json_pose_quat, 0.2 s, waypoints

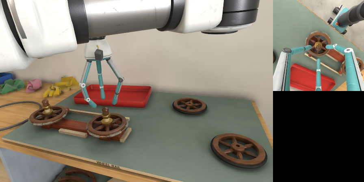R 413 -177 154, 0 0 -100, -8 100 0, 61, tips 0 -36 200, 32 19 200, -32 19 200. Base. Camera -73 -492 415, 86 34 -38, 35 -94 -6
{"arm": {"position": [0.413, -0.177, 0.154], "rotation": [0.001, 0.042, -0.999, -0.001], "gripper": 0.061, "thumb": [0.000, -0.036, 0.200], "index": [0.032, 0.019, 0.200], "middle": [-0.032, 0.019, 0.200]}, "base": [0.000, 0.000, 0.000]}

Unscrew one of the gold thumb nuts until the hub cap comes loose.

{"arm": {"gripper": 0.030, "thumb": [0.000, -0.017, 0.196], "index": [0.009, 0.006, 0.194], "middle": [-0.009, 0.006, 0.194]}}
